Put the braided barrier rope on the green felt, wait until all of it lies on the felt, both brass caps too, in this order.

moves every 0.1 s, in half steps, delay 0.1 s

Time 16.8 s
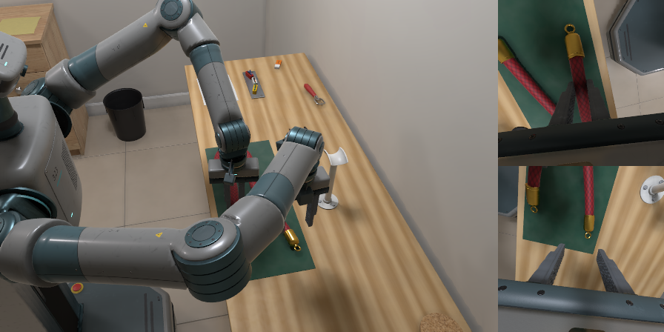C544 R526704412500600501596499528063e480630338 L489731445499600500401499485023e455616504

R495374445 L531558464499478498540e531552451
R494406470 L521538479499492498540e521538470
L511520490499498498527
L503508496
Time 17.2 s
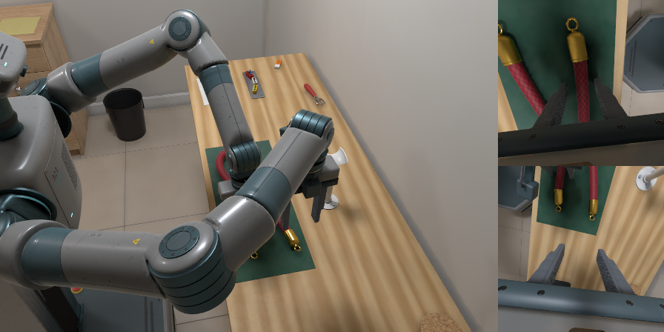C544 R526687403500600500596500528063e476623334 L494740440499600500404499472064e458622498

hold
hold
hold
hold
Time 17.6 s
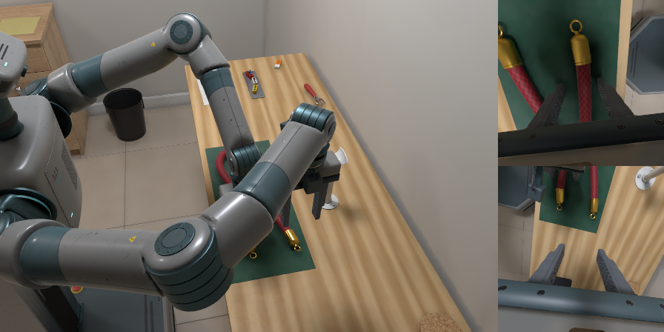C544 R526685402500600500596500528063e476622334 L495741439500600500404500472064e458622498

L496474502
R496498502 L497450504
L498418510
L495400522
L493386548e460438554
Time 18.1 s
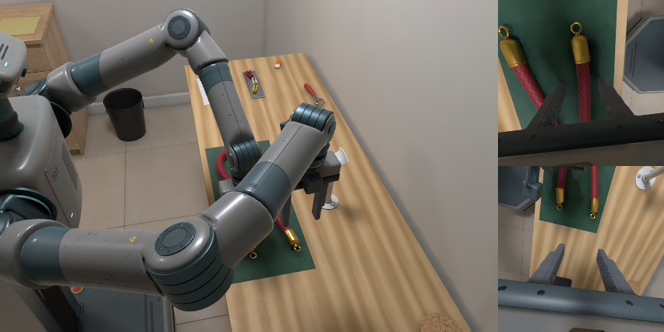C544 R526685402500600500596500528063e476622334 L495733440500600500404500472064e456617501

L489384577
L490392606
L488402624
L486416639500500500500
